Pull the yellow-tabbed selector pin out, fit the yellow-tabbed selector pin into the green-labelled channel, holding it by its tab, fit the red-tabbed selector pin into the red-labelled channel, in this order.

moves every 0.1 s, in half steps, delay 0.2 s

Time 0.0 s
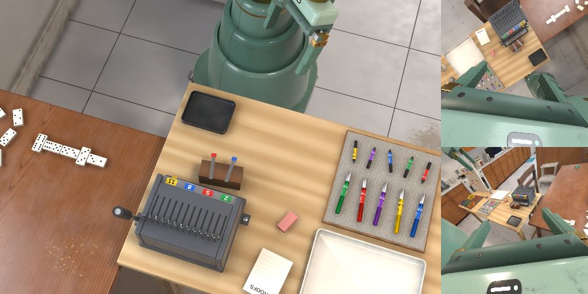C566 R439747494534533412406509467110e432784587 L526734402471592475457510589110e609711424

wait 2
L496504499500502500500
L489510495499506502500
L479516492499508504500e499500498
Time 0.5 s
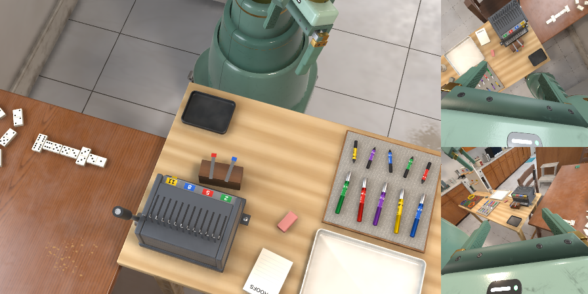C566 R439747494534534412406509467110e432784587 L526734402470592475457510590110e608711424

L472522490500512508500e498498499
L466530489500514508500e499500498
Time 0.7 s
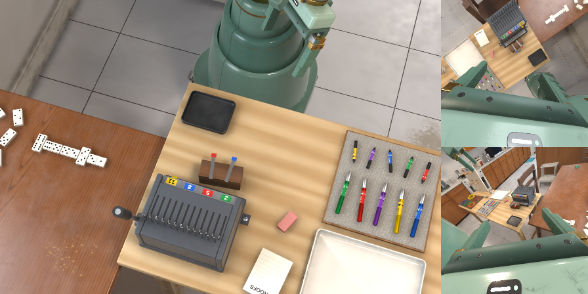C566 R439747494534534412406509467110e432784587 L523736401469592476460510591110e608711424

L460536487501516513500e496496499
L453544490502518515500e497500497
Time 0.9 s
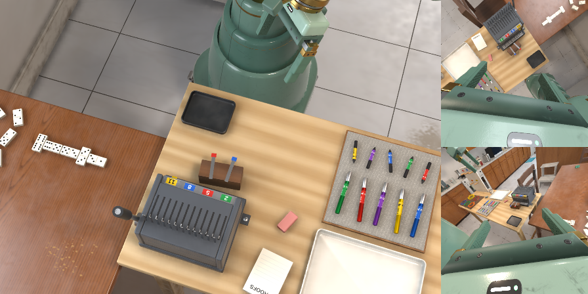C566 R439747494534534412406509467110e432784587 L520739400465591477464509593110e608711423

L449548490503518519500e497500497
L446552494502516523500e497500497
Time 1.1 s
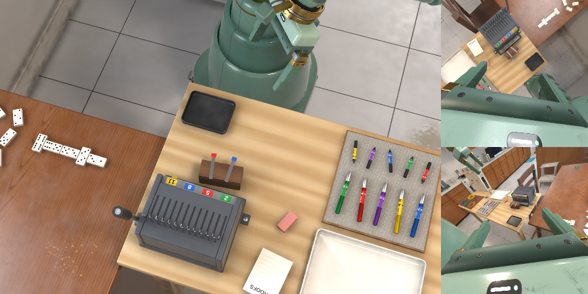C566 R439747494534534412406509467110e432784587 L515744399459589481470507595110e607711423

L445554496503514526500e497500497
L447554498505514528500e497498497
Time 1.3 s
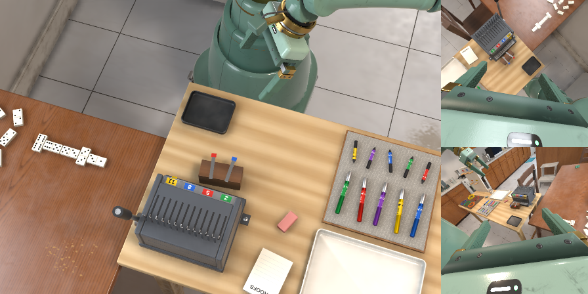C566 R439747494534534412406509467110e432784587 L510750398451586484475504597110e607711422

L451556497506510531500e499498498
L458552495506506533500e501500498
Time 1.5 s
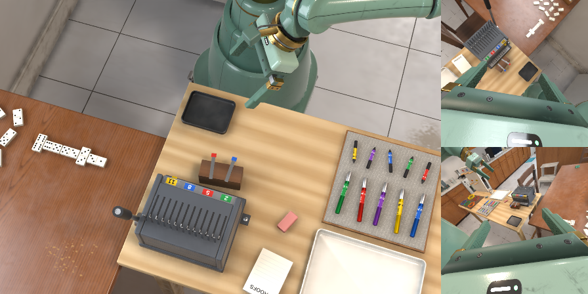C566 R439747494534534412406509467110e432784587 L504756398443581488480500598110e606712421

L466552495505502535500e501502498
L475550493503496534500e499502498
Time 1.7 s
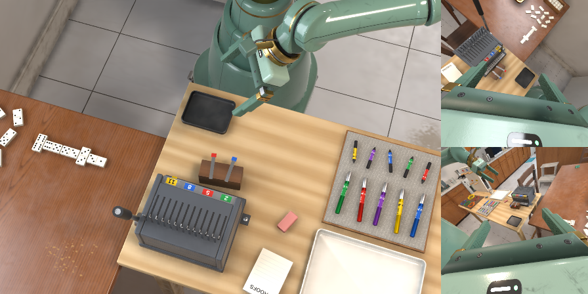C566 R439747494534534412406509467110e432784587 L499762397434575492483496598110e605712421

L484546490501492533500e497502497
L493542486500490531500e497502497
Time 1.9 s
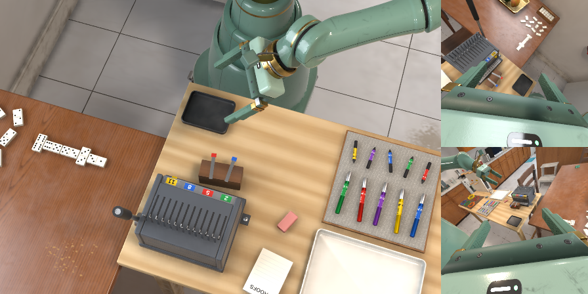C566 R439747494534534412406509467110e432784587 L497767396426566492483492598110e605712421

L503540482499486529500e497502497
L511536482497484526500
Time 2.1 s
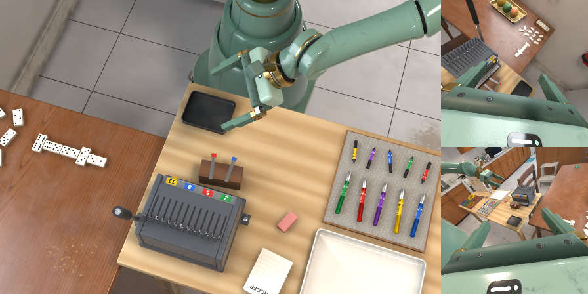C566 R439747494534534412406509467110e432783587 L496772395419558490481490598110e604713420

L519532482496484522500
L524528481495484517500
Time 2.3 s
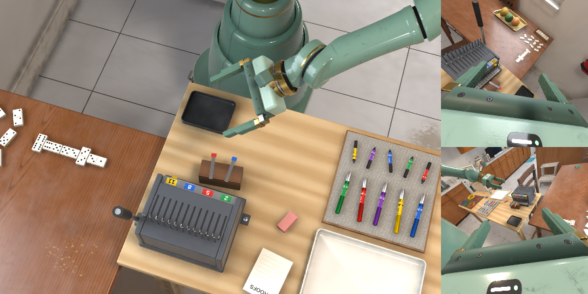C566 R439747494534534412406509467110e431784587 L496776393414549485477489597110e604713420

L526524482494484515500
L525520484494486513500
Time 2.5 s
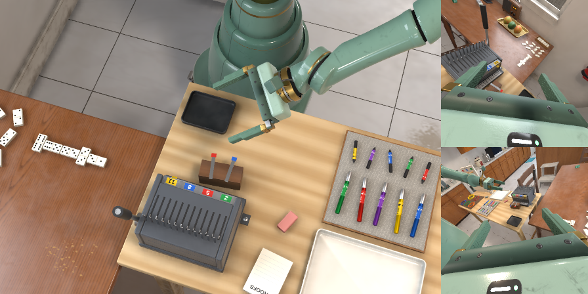C566 R439747494534534412406509467110e431784587 L499779391412544479472489595110e604713420

L524516488493488511500
L521512491494492507500
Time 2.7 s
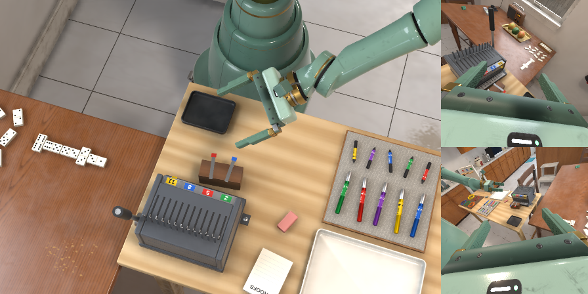C566 R439747494534534412406509467110e431784587 L502781390412539474468490594110e604713420

L514508493497494503500
L507504496499496502500
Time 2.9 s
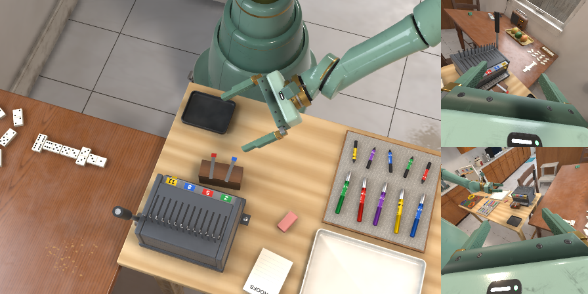C566 R439747494534534412406509467110e431784587 L504782389411535470465491593110e604714420

L502502499
hold
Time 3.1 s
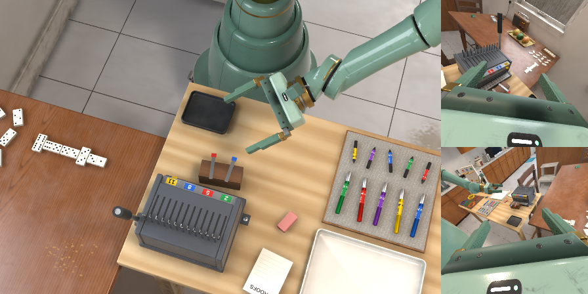C566 R439747494534534412406509467110e431784587 L505783388412535469464491593110e604714420

hold
L499500502500498500489
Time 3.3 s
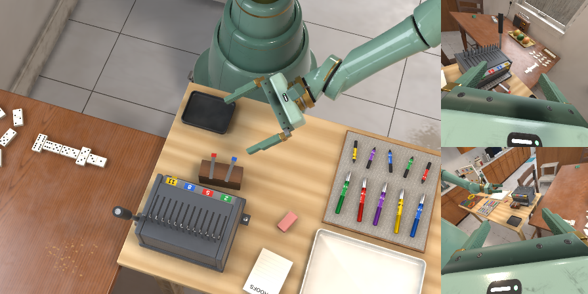C566 R439747494534534412406509467110e431784587 L505783388412535469464491593110e604714420

L489512501501492498500
L477526500503484495470
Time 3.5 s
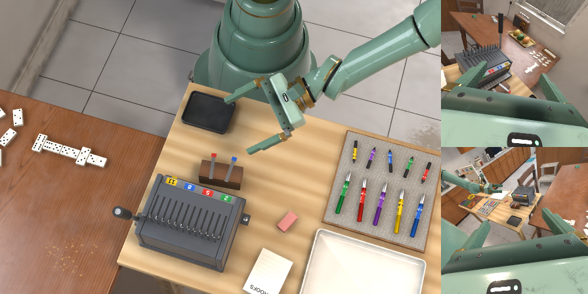C566 R439747494534534412406509467110e431784587 L505783388412535468463491593110e604714420

L467538499504476493500
L462550502507470489480
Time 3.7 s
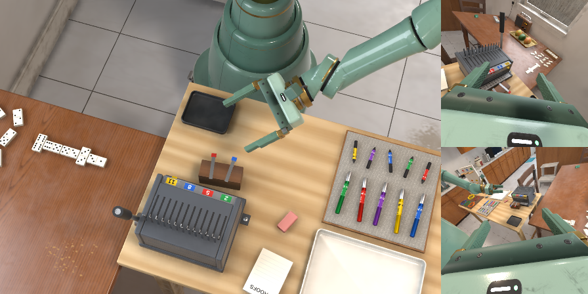C566 R439747494534534412406509467110e431784587 L502786388414536464458491590080e603718418

L457558505507468488500
L455562507508466486480
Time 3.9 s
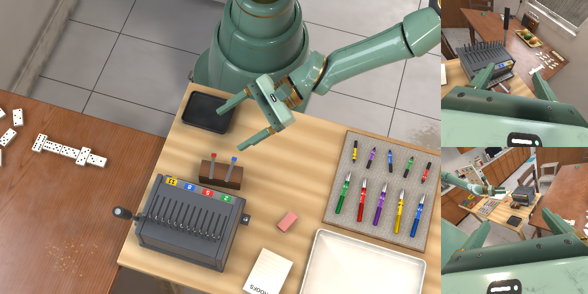C566 R439747494534534412406509467110e431784587 L498791388419539456449490585060e600725416

L455562505508464486500
L453562504508464486482
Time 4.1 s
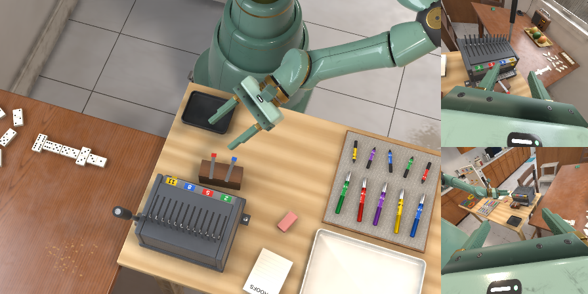C566 R439747494534534412406509467110e431784587 L493797389427544448438491578040e596737414

L452560502508464486500
L452558500507462488500
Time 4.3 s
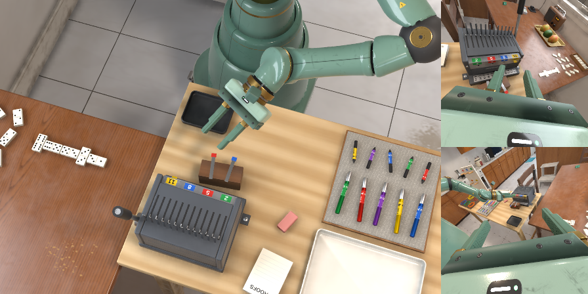C566 R439747494534534412406509467110e431784587 L489804389437550441428492569022e590749414

L453554496506462487500
L452552493506464487500
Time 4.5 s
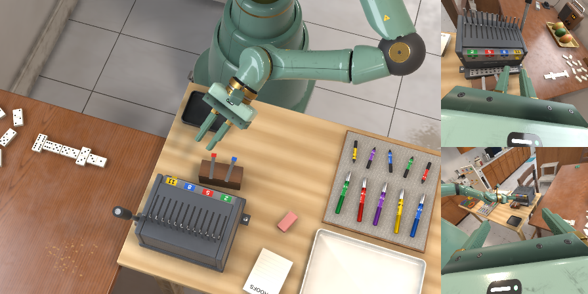C566 R439747494534534412406509467110e431784587 L484811389448554434419494559022e581760415

L459544491507468489500
L468534489505474491500
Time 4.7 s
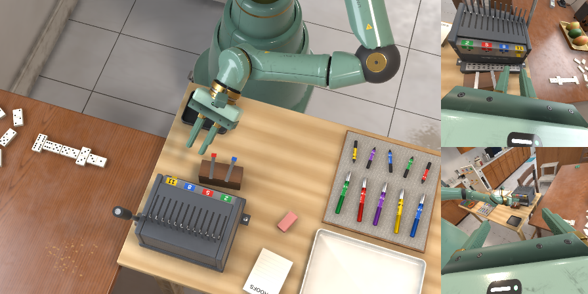C566 R439747494534534412406509467110e431784587 L479816388459558430412497548022e571769418

L478520488503482495500
L486512492503488497500
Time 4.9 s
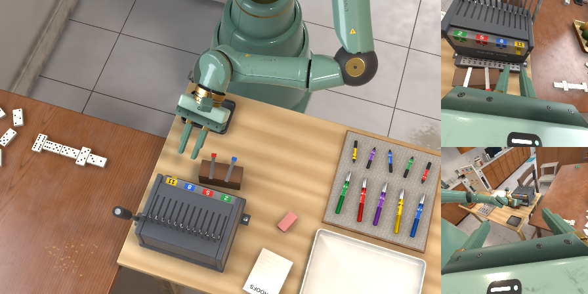C566 R439747494534534412406509467110e431784587 L475820387468561427408499539022e564774420

L493504496501492498500
L496502499
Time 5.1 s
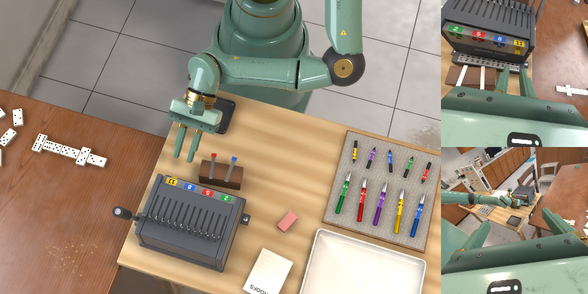C566 R439747494534534412406509467110e431784587 L473822386472562427406500535022e560776421

hold
hold
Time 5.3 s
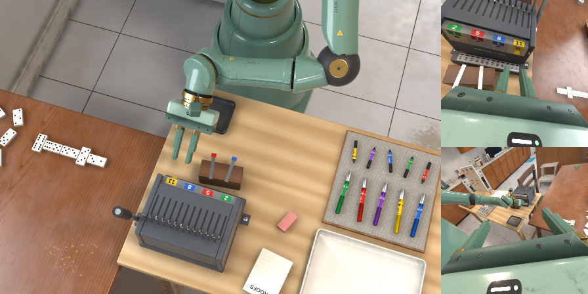C566 R439747494534534412406509467110e431784587 L473822386474562426406500533022e559777422

L498504485
L493506471501498498500
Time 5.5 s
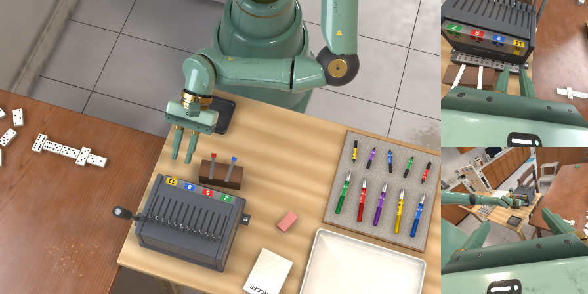C566 R439747494534534412406509467110e431784587 L473822386474562426406500534022e558777422

L491506464
L490504466
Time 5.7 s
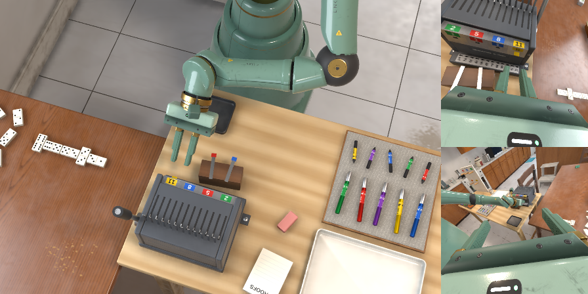C566 R439747494534534412406509467110e431784587 L472823383475562426406501533022e557776421

L491502473
L494498478
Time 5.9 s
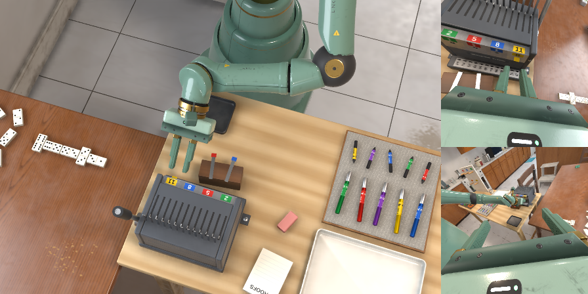C566 R439747494534534412406509467110e431784587 L471824380475563426405501533022e556776421

L495498486
L498498491
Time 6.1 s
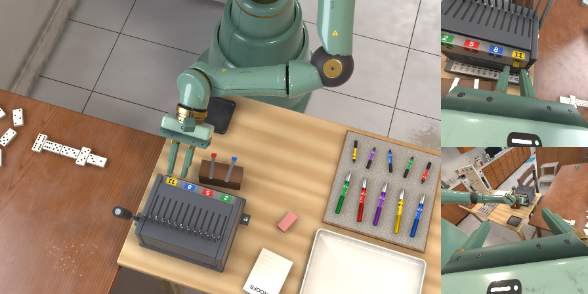C566 R439747494534534412406509467110e431784587 L470824377475563426405501533022e555775420

hold
L501498498
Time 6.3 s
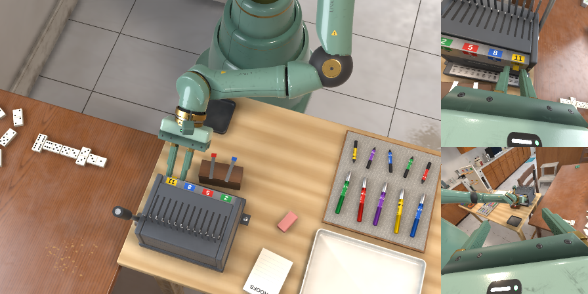C566 R439747494534534412406509467110e431784587 L470824376475563426406501533022e554775420

L500498500498500499478
hold
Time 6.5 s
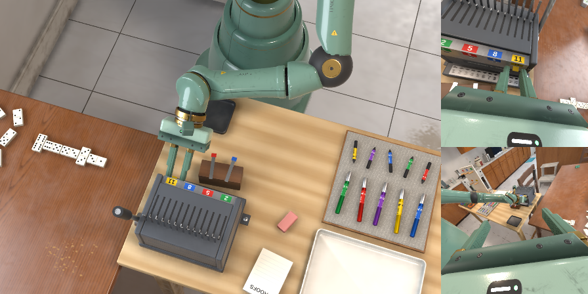C566 R439747494534534412406509467110e431784587 L470824376475563426406501533022e554775420

hold
hold
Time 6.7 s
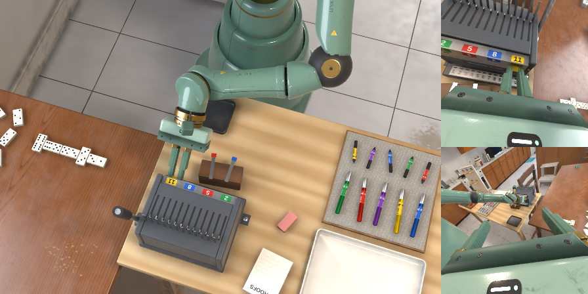C566 R439747494534534412406509467110e431784587 L470824376475562426406502533011e554775420

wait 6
L504498507
L505498512
R501498502 L509498521
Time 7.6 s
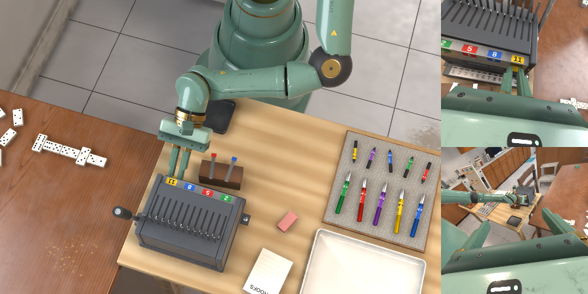C566 R439747494534534412406509467110e431784587 L470824376475562426406502533011e554775420

L511498528
L512498532
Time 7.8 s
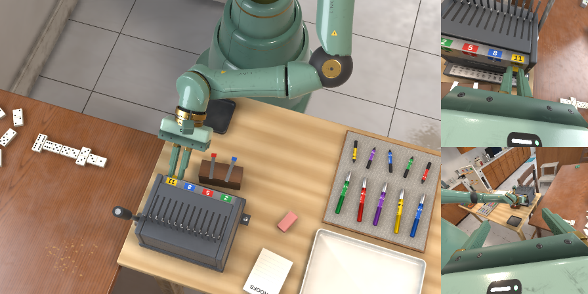C566 R439747494534534412406510467110e431784587 L470824377475562426406502533011e555775420

L512500534
L512500534502500501500
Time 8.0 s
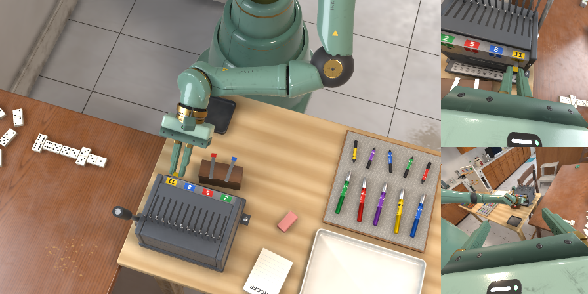C566 R439747494534534412406510467110e431784587 L471823380475562425405502532011e556776421

L512500534
L510500532
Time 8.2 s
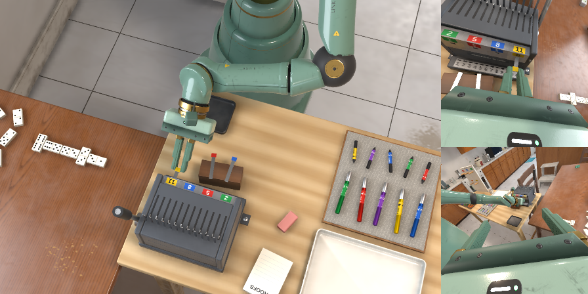C566 R439747494534534412406509467110e431784587 L472823383475562425406501533011e557777422

L511500530
L510500525
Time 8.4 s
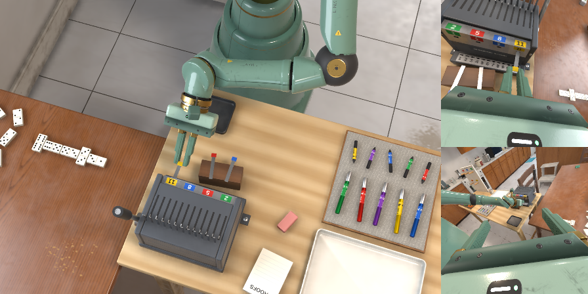C566 R439747494534533412406509467110e431784587 L473823386475562426405501533011e559778423

L509498521
L513498514
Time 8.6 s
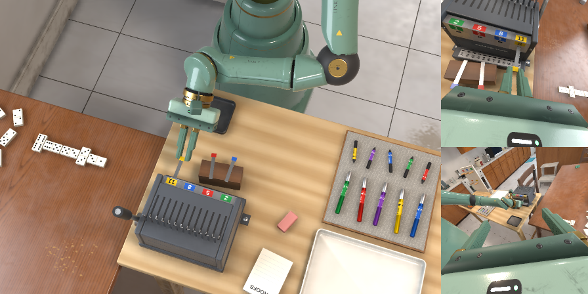C566 R439747494534534412406509467110e431784587 L474823390475562426406501533011e560779423

L519498505
L533500499
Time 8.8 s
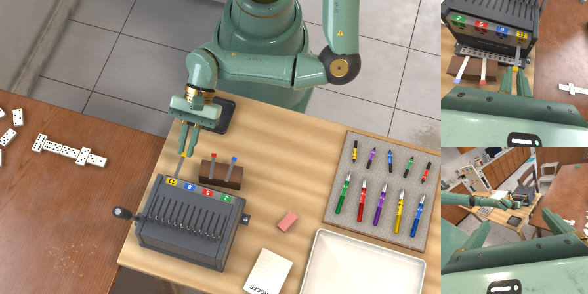C566 R439747494534534412406509467110e431784587 L475823392475562426406501533011e561779424

L547498494
L564496486
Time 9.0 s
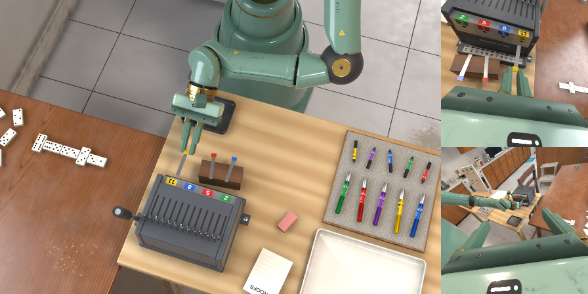C566 R439747494534533412406509467110e431784587 L478823392475562426406501533011e564778423

L576496479
L581496474
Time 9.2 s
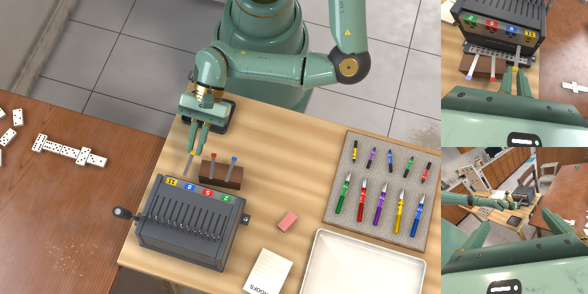C566 R439747494534533412406509467110e431784587 L483823391475562426406501533011e570775422

L578498473
L563498473
